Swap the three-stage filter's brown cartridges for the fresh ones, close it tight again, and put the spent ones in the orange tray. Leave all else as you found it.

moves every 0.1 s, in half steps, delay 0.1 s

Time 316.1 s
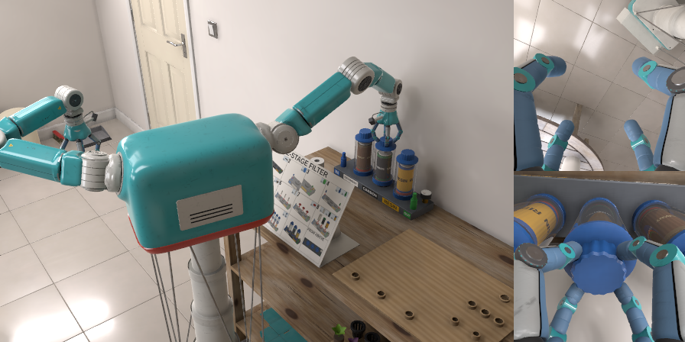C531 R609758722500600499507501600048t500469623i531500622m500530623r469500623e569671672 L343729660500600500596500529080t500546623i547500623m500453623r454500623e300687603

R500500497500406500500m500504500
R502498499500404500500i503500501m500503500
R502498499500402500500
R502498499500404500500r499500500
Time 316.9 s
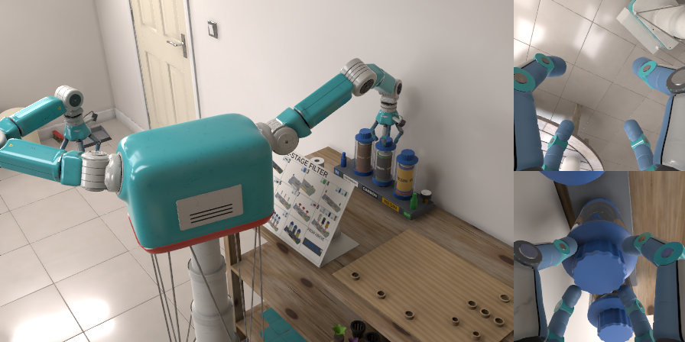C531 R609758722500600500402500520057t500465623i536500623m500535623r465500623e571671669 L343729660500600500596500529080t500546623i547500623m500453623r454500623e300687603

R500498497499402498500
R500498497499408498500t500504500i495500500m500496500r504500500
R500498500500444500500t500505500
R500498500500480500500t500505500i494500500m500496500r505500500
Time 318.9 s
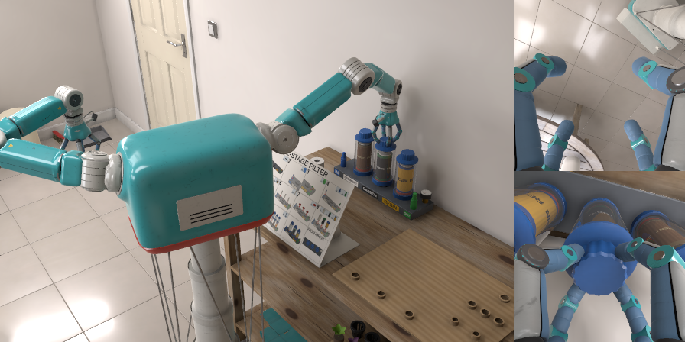C531 R609758722500600499510501600042t500472622i528500623m500528622r472500622e569671672 L343729660500600500596500529080t500546623i547500623m500453623r454500623e300687603

R500496500500502500500t500498500i502500500m500502500r498500500
R500498500500494500500t500497500i503500500m500503500r498500500
Rt500497500i504500500m500504500r497500500
Rt500495500i505500500m500505500r495500500
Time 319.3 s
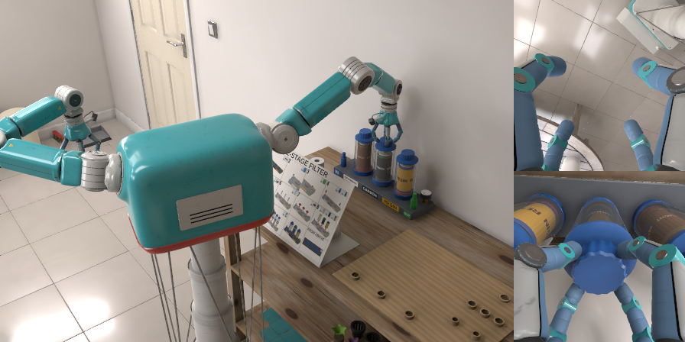C531 R609758722500600500512500599048t500469623i531500623m500531623r469500623e569670672 L343729660500600500596500529080t500546623i547500623m500453623r454500623e300687603

hold
hold
hold
Ri501500500
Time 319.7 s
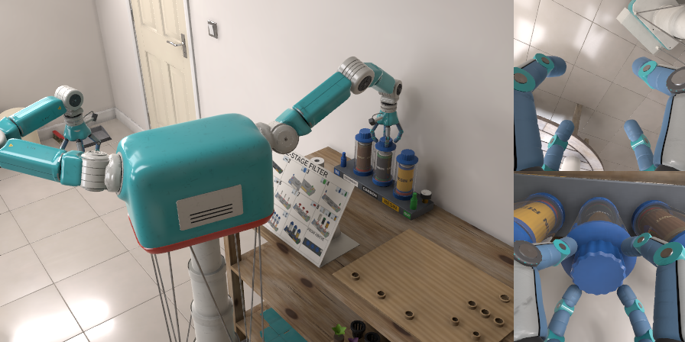C531 R609758722500600500512500599057t500464623i535500623m500535623r465500623e569670672 L343729660500600500596500529080t500546623i547500623m500453623r454500623e300687603

hold
R502500499
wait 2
R499498498
hold
R500496500500478500500
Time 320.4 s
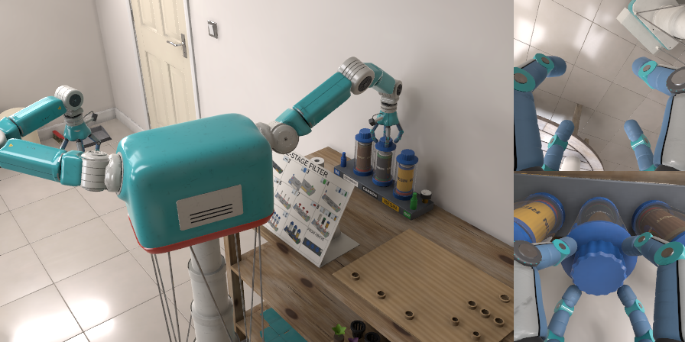C531 R609758722500600500512500599057t500464623i536500623m500535623r465500623e569671672 L343729660500600500596500529080t500546623i547500623m500453623r454500623e300687603

R502498499500438500500
R500498497500412500500
R500498497499406498500
R500498497499404498500
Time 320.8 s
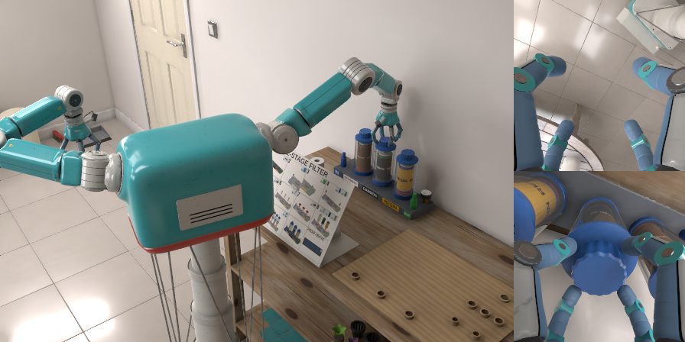C531 R609758722500600500465500594057t500464623i536500623m500535623r465500623e570671671 L343729660500600500596500529080t500546623i547500623m500453623r454500623e300687603

R500498500500402500500
R500498500500402500500
R500498500499404498500
R500498497499404498500
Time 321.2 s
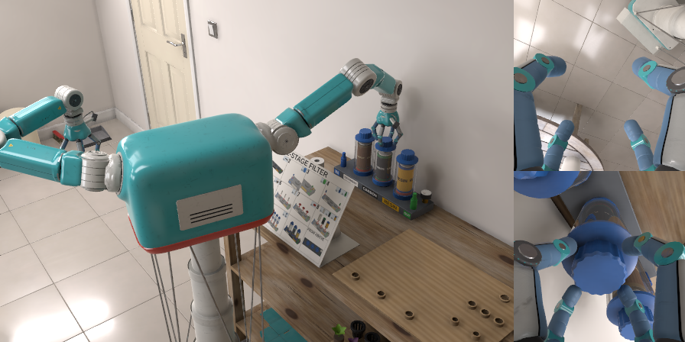C531 R609758722500600500411500546057t500464623i536500623m500535623r465500623e571672670 L343729660500600500596500529080t500546623i547500623m500453623r454500623e300687603

R500498497500404500500
R500498500500402500500
R500498500499404498500
R502498499499424498500t500505500i495500500m500496500r505500500
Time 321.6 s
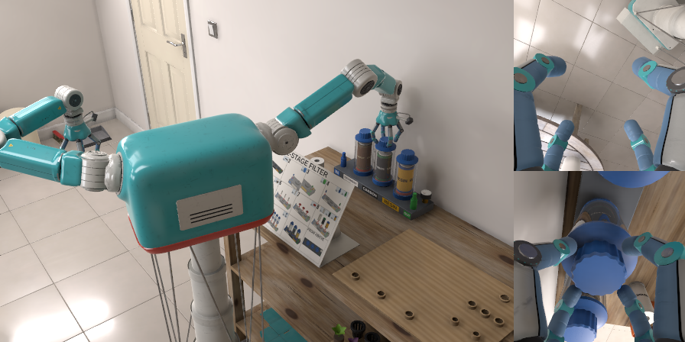C531 R609758722500600500403500475057t500464623i536500623m500535623r465500623e571672669 L343729660500600500596500529080t500546623i547500623m500453623r454500623e300687603

R500498497500462500500
Rt500505500i495500500m500496500
R500496500500504500500t500505500i495500500m500496500r504500500
R500498500500520500500i495500500m500496500r504500500
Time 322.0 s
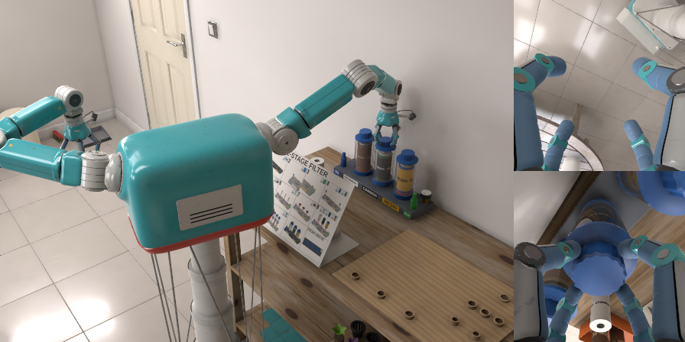C531 R609758722500600500413500451048t500470623i531500623m500531623r469500623e571672669 L343729660500600500596500529080t500546623i547500623m500453623r454500623e300687603

R500498500501540502500t500501500i499500500m500498500r501500500
R499498498501564502500t500512495i482500493m500483494r518500493
R499498498500588500500t500524488i467500481m500468483r532500482
R500498500500600500500t500528485i462500476m500464478r537500477
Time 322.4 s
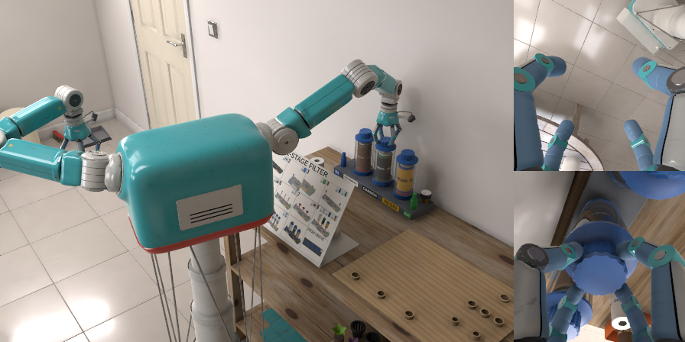C531 R609758722500600500401500486042t500472623i528500623m500528622r472500622e571672669 L343729660500600500596500529080t500546623i547500623m500453623r454500623e300687603

R500498500500604500500t500525487i465500480m500467481r534500481
R499496498501604502500r533500482
R499496498501604502500t500524488i466500481m500468482r532500482
R500496500500604500500i467500481
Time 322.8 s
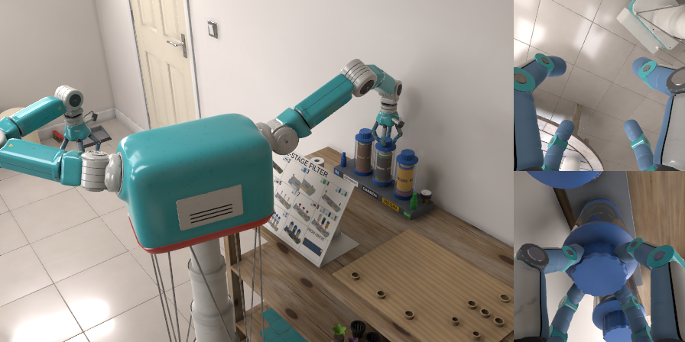C531 R609759722500600500420500560041t500473622i527500622m500527622r473500622e571672670 L343729660500600500596500529080t500546623i547500623m500453623r454500623e300687603

R500496500500604500500
R500496500503606500500
R500496500503606500500
R500496500500582500500t500512495i482500493m500483493r518500493
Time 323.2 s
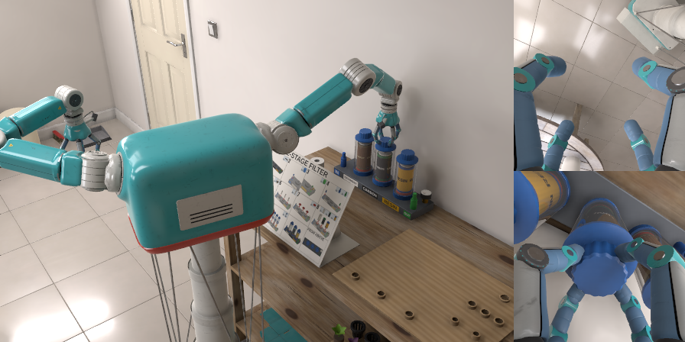C531 R609759722500600500487500599041t500473622i527500622m500527622r473500622e570671671 L343729660500600500596500529080t500546623i547500623m500453623r454500623e300687603

R500496500500540500500t500499500i499500500m500499500r501500500
Rt500499500i501500500m500501500r499500500
R499498498501498502500t500498500i502500500m500502500r498500500
R500498500500474500500t500497500i503500500m500503500r497500500
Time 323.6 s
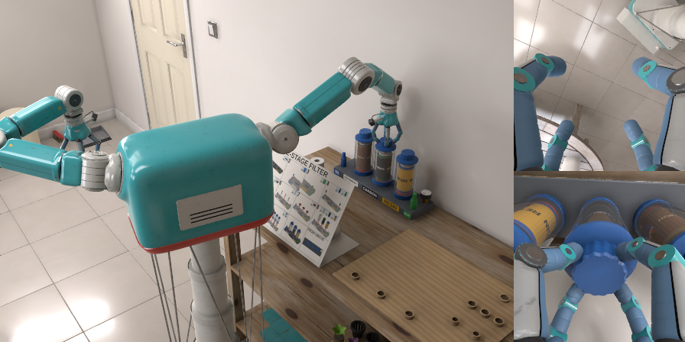C531 R609759722500600500514500599045t500471622i529500623m500529622r471500622e569671672 L343729660500600500596500529080t500546623i547500623m500453623r454500623e300687603

R500498500500436500500t500495500i505500500m500505500r495500500
R499498498500412500500t500495500i505500500r495500500
R500498497499404498500m500504500
R500498497499402498500t500499501m500502501
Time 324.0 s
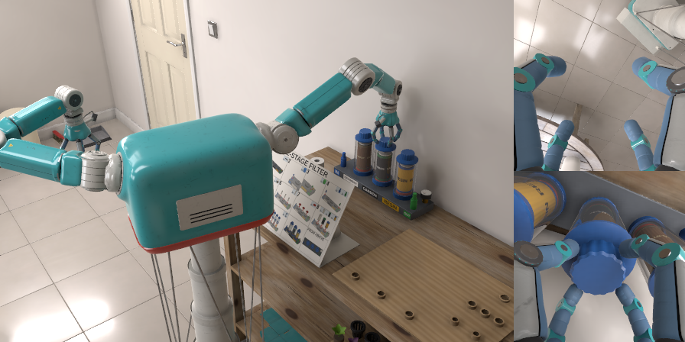C531 R609759722500600500465500594055t500465622i534500623m500534622r466500623e570671671 L343729660500600500596500529080t500546623i547500623m500453623r454500623e300687603

R500498497500402500500r499500501
R502498499500404500500
R502498499499406498500
R502498499499404498500
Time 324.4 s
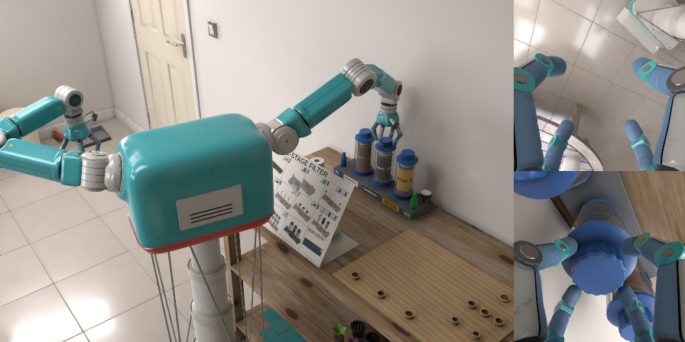C531 R609759722500600500412500547057t500465623i535500623m500535623r464500623e571672670 L343729660500600500596500529080t500546623i547500623m500453623r454500623e300687603

R499498498500402500500t500499500m500501500
R499498498500404500500
R502498499499404498500
R502498499499426498500t500506500i496500501m500495500r506500500
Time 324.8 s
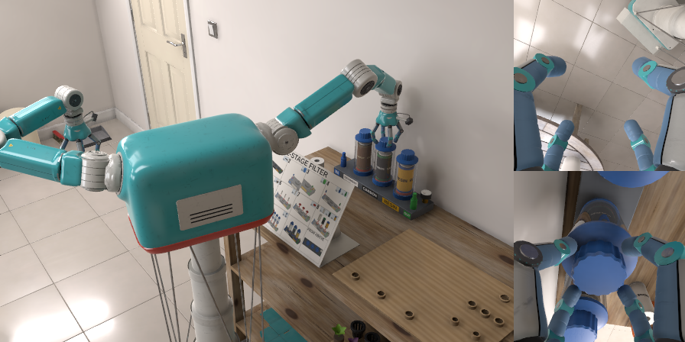C531 R609759722500600500403500476058t500464623i535500623m500536623r464500623e571672669 L343729660500600500596500529080t500546623i547500623m500453623r454500623e300687603

R500498500500464500500t500506500
Rt500506500i496500501m500495500r506500500
R499498498500504500500t500505500i494500500m500495500r505500500
R500498497500518500500t500505498i493500498m500493498r507500498
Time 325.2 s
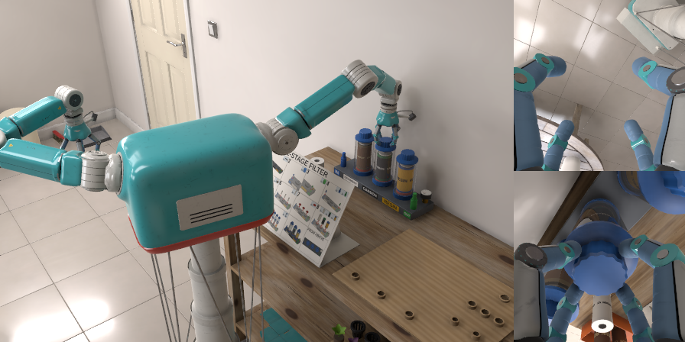C531 R609759722500600500412500452047t500470623i531500624m500531623r470500623e572672669 L343729660500600500596500529080t500546623i547500623m500453623r454500623e300687603

R502498499501540502500t500513495i481500493m500482493r519500493
R502498499501564502500t500521491i472500487m500472487r529500486
R499498498500586500500t500520491i472500487m500473487
R499496498500600500500i473500487
